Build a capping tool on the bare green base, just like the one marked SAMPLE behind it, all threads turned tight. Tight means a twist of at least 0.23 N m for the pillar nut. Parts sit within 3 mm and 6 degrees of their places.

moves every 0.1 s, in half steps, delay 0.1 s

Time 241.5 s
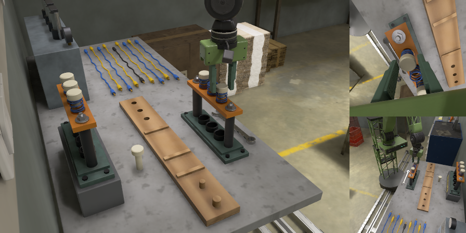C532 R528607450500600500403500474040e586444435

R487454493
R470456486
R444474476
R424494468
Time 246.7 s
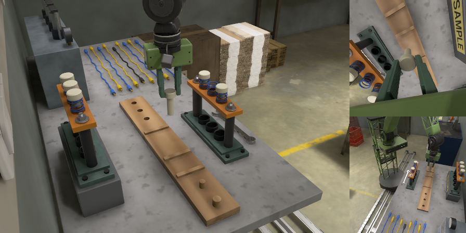C532 R495602441500600500403500474031e571452429

R573442551
R573444551
R573452551
R570468548
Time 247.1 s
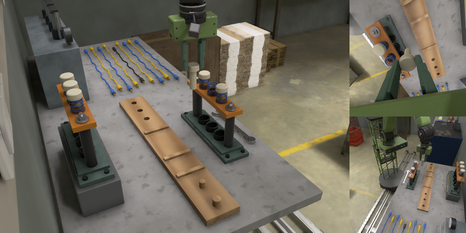C532 R511589452500600500403500474031e588442433

R553496537
R535520524
R519530512
R506526505
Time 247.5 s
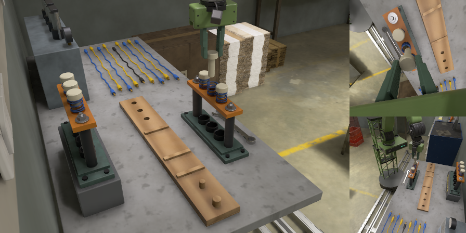C532 R523587460500600500403500474031e596438436

R500516500
hold
hold
hold
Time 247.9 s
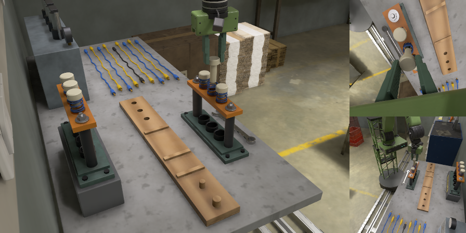C532 R523591460500600500403500474031e594440437

R499514501
R499528504
R499532504
R500526500
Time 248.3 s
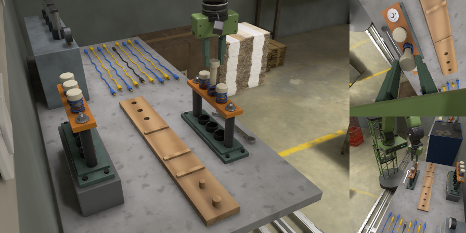C532 R523594461500600500403500474031e592441438

R500524500
R500528500
R500534500
R500538500
